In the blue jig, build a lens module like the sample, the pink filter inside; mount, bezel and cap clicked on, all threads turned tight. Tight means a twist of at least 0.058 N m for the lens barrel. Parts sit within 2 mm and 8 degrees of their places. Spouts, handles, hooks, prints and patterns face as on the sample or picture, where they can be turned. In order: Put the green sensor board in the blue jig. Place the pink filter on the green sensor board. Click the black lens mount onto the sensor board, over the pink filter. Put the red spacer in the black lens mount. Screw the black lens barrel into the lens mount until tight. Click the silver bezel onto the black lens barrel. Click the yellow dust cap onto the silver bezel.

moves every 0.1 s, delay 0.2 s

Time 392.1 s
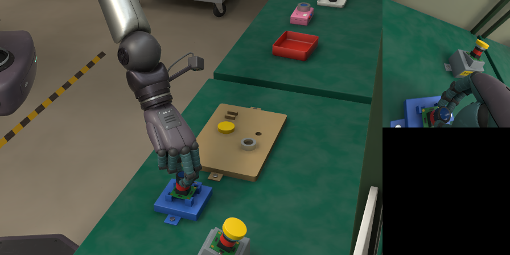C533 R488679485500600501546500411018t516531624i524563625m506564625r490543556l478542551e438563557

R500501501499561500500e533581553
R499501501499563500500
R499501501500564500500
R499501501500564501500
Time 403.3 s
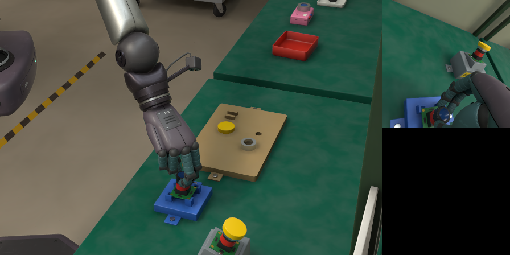C533 R488679485500600500550500413017t516530623i524563625m505562624r490543556l478542551e438563558

R499501501499557501500t500512497i498490497
R499501501499561500500
R499501501499563500500
R499501501500563501500
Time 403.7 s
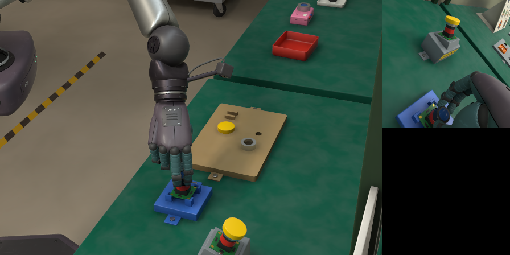C533 R488679485500600501494501400017t517530624i524563625m505562624r490543556l478542551e451588583

R499502501500564501500
R499502501501564501500
R498502501501564500500
R498501500501564500500e514516438
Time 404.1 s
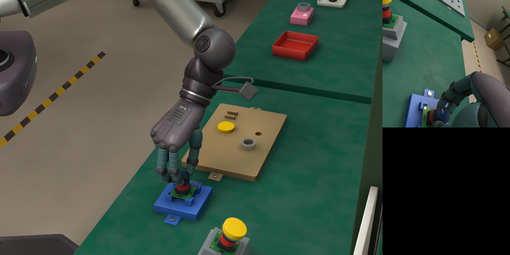C533 R488679485501600499426500433018t516530624i524562625m505562624r490543556l478542551e461607579

R498502501501564500500
R498502501501559500500t499513496e504499439
R498501501502546500500
R499501501502531500500
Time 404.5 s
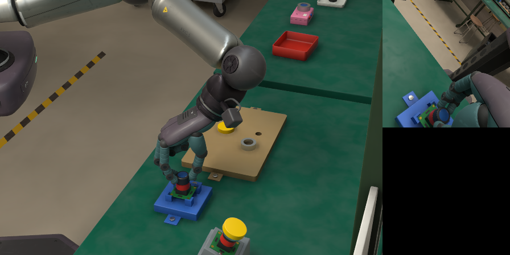C533 R488679485501600498400501506018t516529624i524562625m505562624r490543556l478542551e465613558

R499501501501517500500
hold
hold
hold
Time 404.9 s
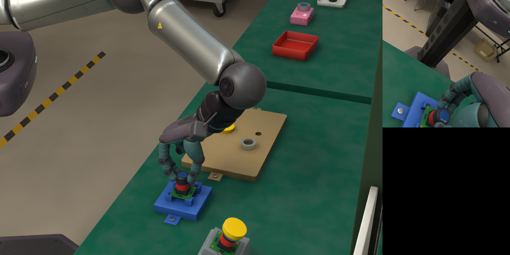C533 R488679485500600499413500549018t514528624i524561625m505561624r490543556l478542551e465611545

R499500501t501509498i499495498m501498499
R499499501t500502500i500499500m500499500
Rt500498500i500502500m500501500
Rt500497500i500504500m499503500
Rt500494500i500509500m500508500r500499501l500500501
R500499500500498500500t500493500i500510500m500509500r500498504l501498503
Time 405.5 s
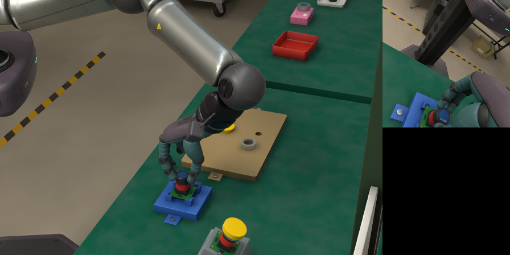C533 R488679485500600500414500551020t514527624i524562625m506562625r490543556l478542551e464611544

R500498500500492500500t501496500i500507500m501507501r500499503l501497504
R500498500500483500500t501499500r500498506l500499503
R499499501500466500500r500500504l500499502
R499499501500451500500r500500504l500500502
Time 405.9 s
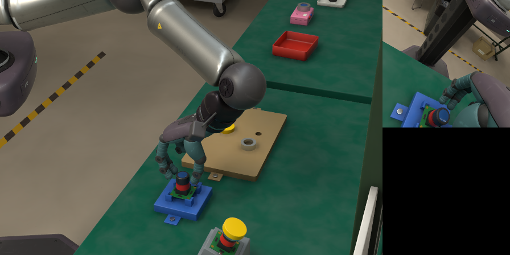C533 R488679485500600500412500548036t514521624i524572625m506571625r490541559l478540553e465611545

R499499501500441500500r500501503e495494557
R499499501500437500500r500500502l501500502
R499498500499436500500r500500502
R499498500499436501500r500499501l500500502
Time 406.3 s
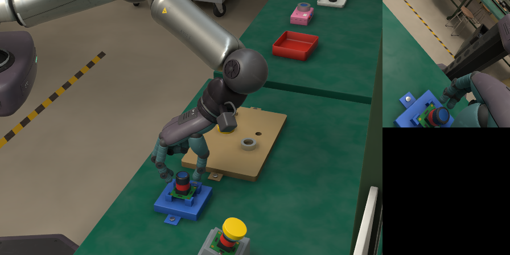C533 R488679485501600500400501497036t515521624i524572625m506572625r490541564l478540556e465609558

R499499500499437501500r500499501l500500502
R499499500499437500500r500499501
R499499500499437500500
R498500500499437500500
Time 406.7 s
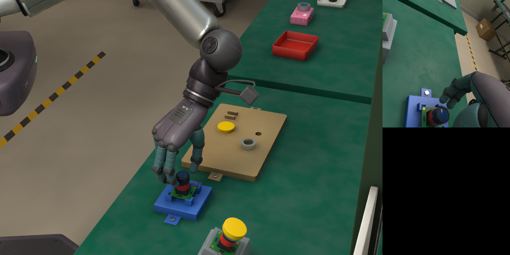C533 R488679485500600501432501427036t515521624i524572625m506572625r490541565l478540558e459601578

R498501500499438500500
R498501500500440499500
R499499500499449499500
R500497500499459498500
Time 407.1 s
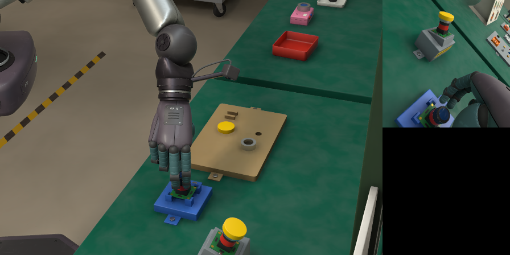C533 R488679485499600501504501400036t515521624i524572625m506572625r490540566l478539559e449581578

R500497500499466498500
R500497500500469499500
R500498499500470499500
R500498500501471499500
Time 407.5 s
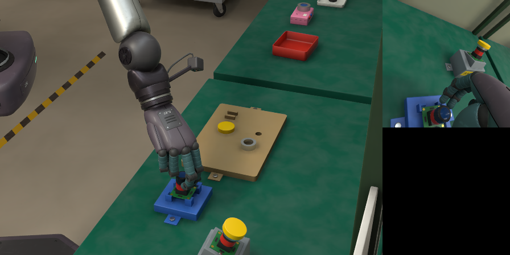C533 R488679485499600500557501418036t515521624i524572625m506572625r490540566l478539559e436561553

R499498500501471499500
R499497500501471499500
R499498499501471499500
R500498499501469499500
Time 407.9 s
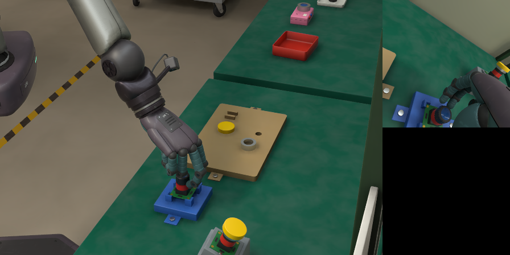C533 R488679485499600500583501444036t515521624i524572625m506572625r490540566l478539559e421556527

R500498499501467499500e453526431
R499498499501465499500
R499498500501458499500
R499498500501449499500e463559437
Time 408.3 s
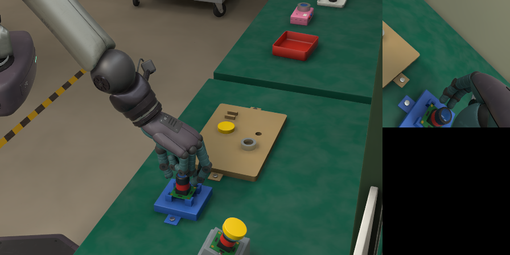C533 R488679485499600499598501480036t515521624i524572625m506572625r490540566l478539559e404561503

R499498498501442499500
R499498499501438500500
R499500499501437500500
R499500501501437500500
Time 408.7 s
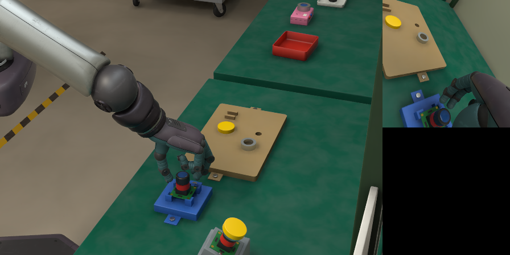C533 R488679485500600499592501538036t515521624i524572625m506572625r490540566l478539559e391579482

R499501501501437501500
R499500502500436501500
R499500502500436501500
R498500502500436501500
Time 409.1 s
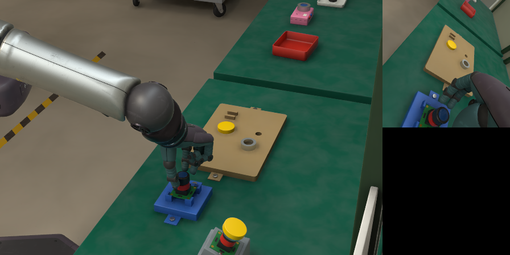C533 R488678485501600499538500593036t515521624i524572625m506572625r490540566l478539559e399598474

R498500502500437502500
R499500502499437502500e548511526
R499499501499447502500
R499499501499461501500
